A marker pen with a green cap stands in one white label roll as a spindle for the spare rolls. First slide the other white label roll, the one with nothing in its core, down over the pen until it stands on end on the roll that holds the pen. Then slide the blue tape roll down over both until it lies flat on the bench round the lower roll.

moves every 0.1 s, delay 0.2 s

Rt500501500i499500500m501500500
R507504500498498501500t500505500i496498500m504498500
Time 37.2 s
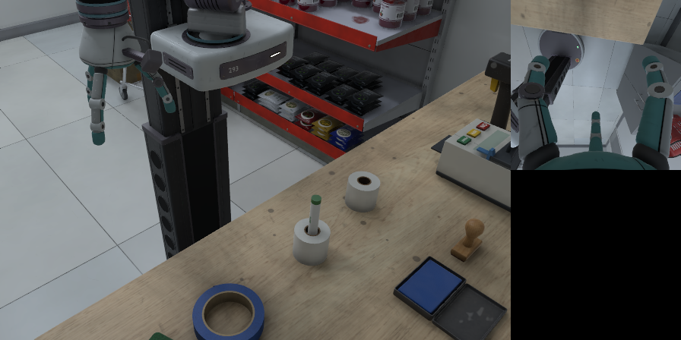C538 R453582387499600496406497466119t500431623i559534623m441534623e467502440

R518511500494496501500
R532517499491492502500t500504500i496498500m504498500
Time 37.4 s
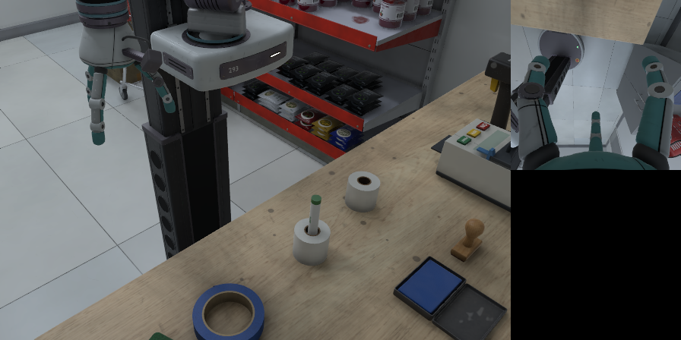C538 R453582387499600496406497466119t500432623i559534623m441534623e467502440

R545521499490488502500t500503500i496498500m504498500
R554523500490486501500t500503500
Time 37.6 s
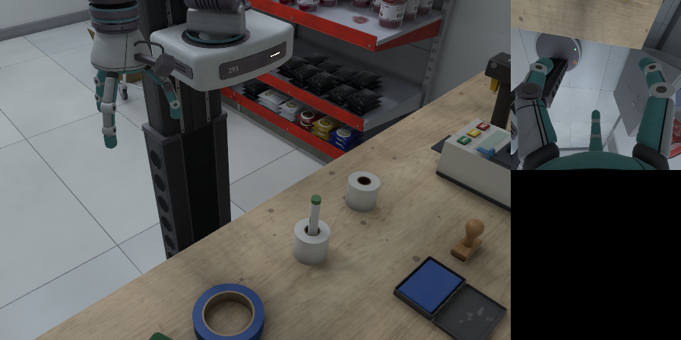C538 R457585387498600491407495463115t500436623i555532624m445532624e469501441

R557523502491485500500t500503500
R557523504491484500500t500502501i496497501m504497501
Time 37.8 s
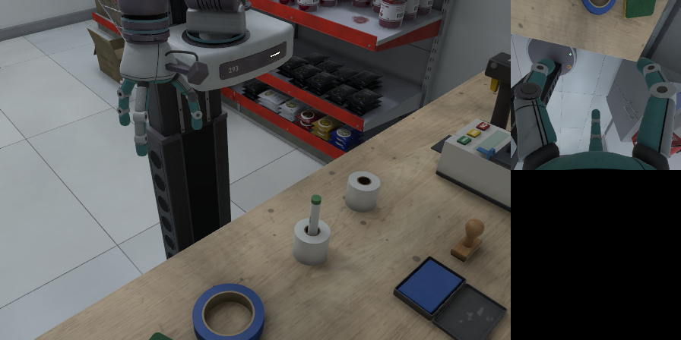C538 R464589386498599485410491457111t500438623i554531624m446531624e472500442

R557524507492484499500t500511502i484491502m516491502
R557524510492484499500t500503501i495497501m505497501
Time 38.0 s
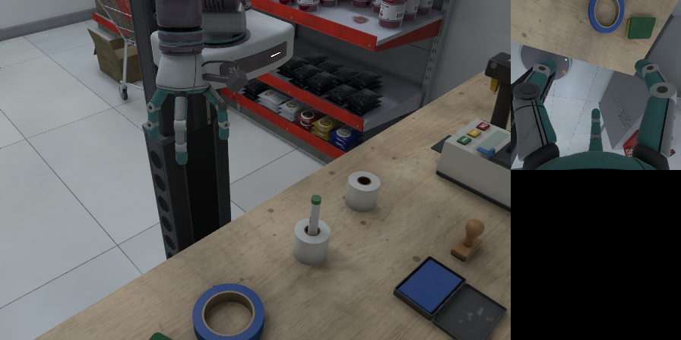C538 R475593387499598479415488448107t500440623i552530624m448530624e477499442

R557523514492484498500t500510500i488493500m512493500
R556523517492483497500t500494498i509505498m491505498
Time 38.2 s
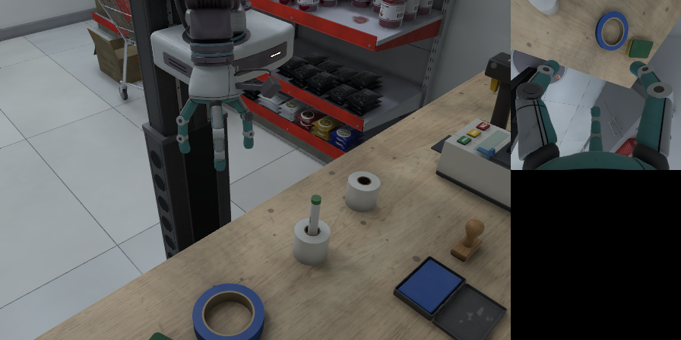C538 R488599388503596472423484438091t500445625i544525625m456525625e481500441

R555523520492483497500
R554524523492483496500
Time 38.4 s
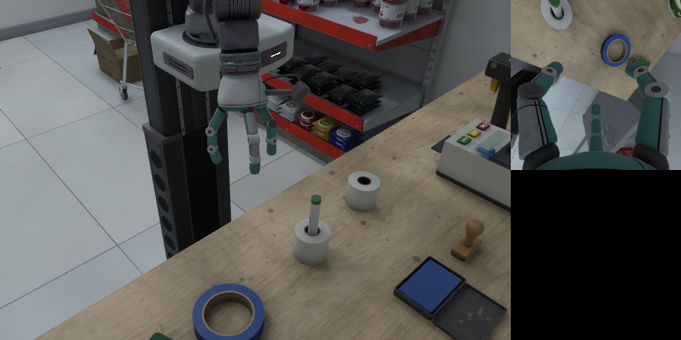C538 R499604391508594467430481431084t500449625i541523625m459523625e486501440

R553524526493483496500
R551524529493483495500
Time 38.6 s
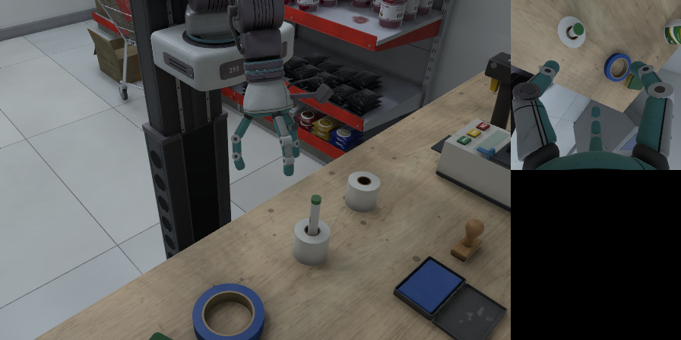C538 R510609395514592463439478424101t500442623i549528624m451528624e492503438

R549524532493483495500
R546524535493483494500
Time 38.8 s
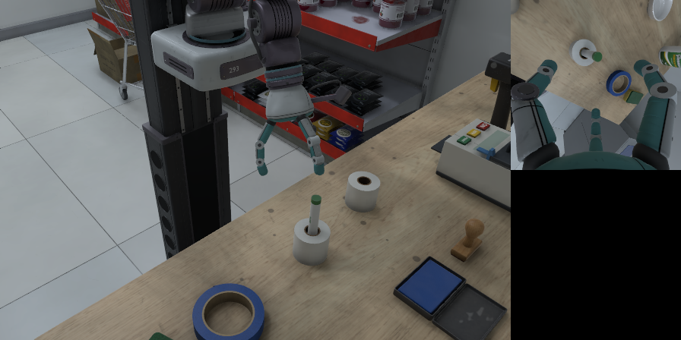C538 R520613400520590460448476418105t500440623i551530623m449530623e498506437

R544524537493483493500
R542526539493484492500
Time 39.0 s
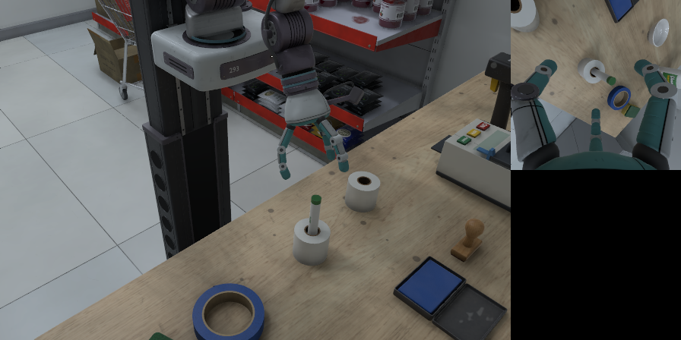C538 R529618406528587459457473414106t500440623i551530623m449530623e506510436

R539527540494484491500
R534526537493485491500
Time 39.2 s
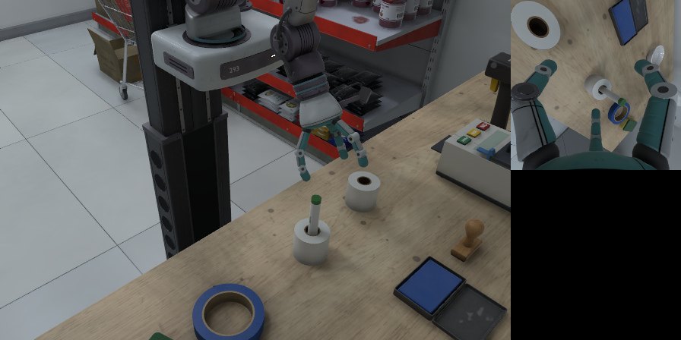C538 R538623413537583458465470411106t500440623i551530623m449530623e515516436

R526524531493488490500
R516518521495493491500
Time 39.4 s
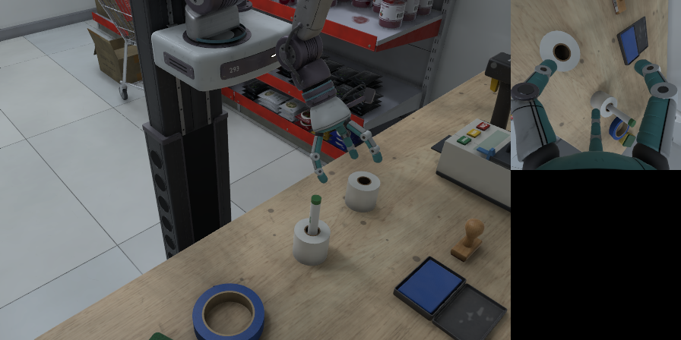C538 R545628421546579459473468409106t500440623i551530623m449530623e524524436

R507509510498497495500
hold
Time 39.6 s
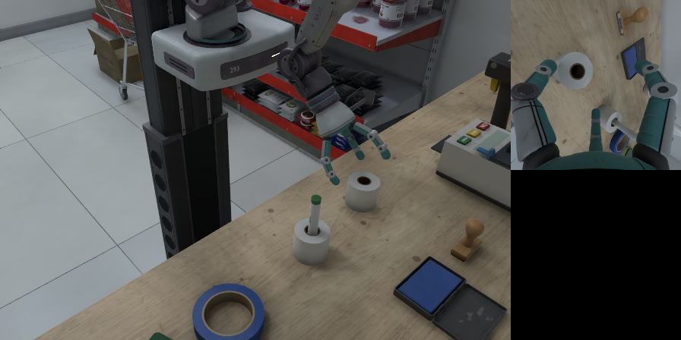C538 R550633426554573459478465409106t500440623i551530623m449530623e532534438

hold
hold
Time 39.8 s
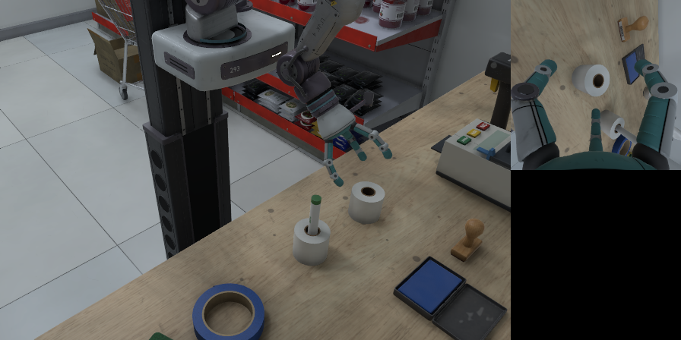C538 R552634428556572459478465409106t500440623i551530623m449530623e535539439

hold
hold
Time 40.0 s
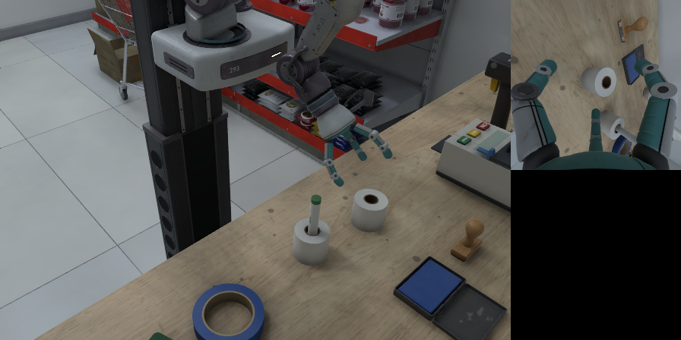C538 R552634428557572459479465409106t500440623i551530623m449530623e535539439

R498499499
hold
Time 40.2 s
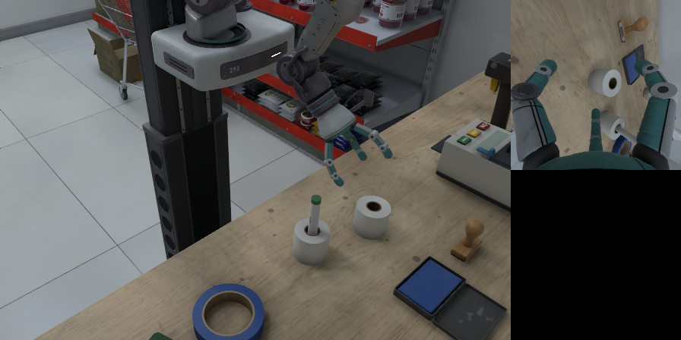C538 R552634428557572459479465409106t500440623i551530623m449530623e535539439

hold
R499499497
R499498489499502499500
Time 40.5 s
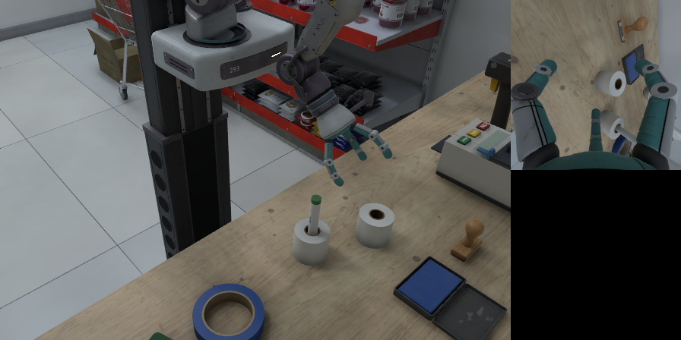C538 R552634428557572459479465409106t500440623i551530623m449530623e535539439

R499497478498505497500
R498496466497508496500
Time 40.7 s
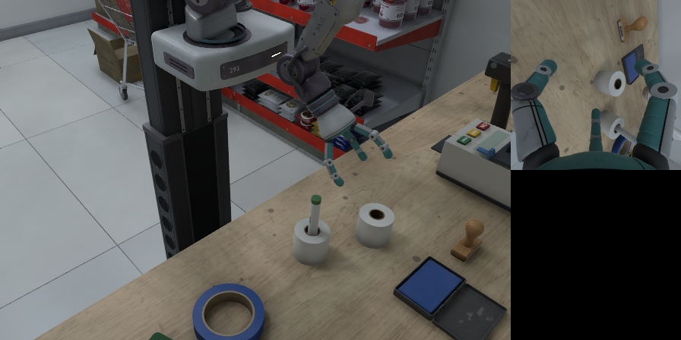C538 R552634427557572459478465409106t500440623i551530623m449530623e535539439

R498496457497510496500
R498498457496509496500
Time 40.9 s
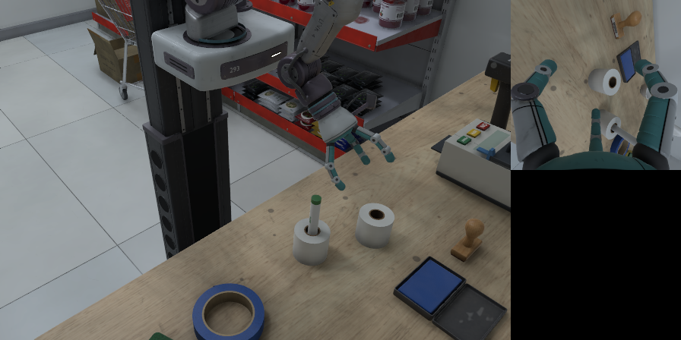C538 R552633424556570456475464410106t500440623i551530623m449530623e533539437

R498501464496507496500
R498502479
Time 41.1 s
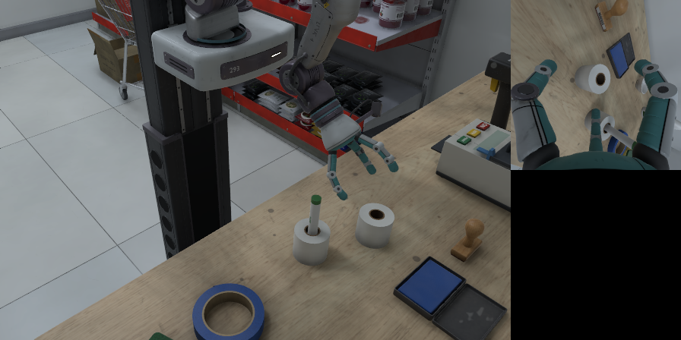C538 R552632413555567450466463414106t500440623i551530623m449530623e530538434

R498501492499502499500
hold
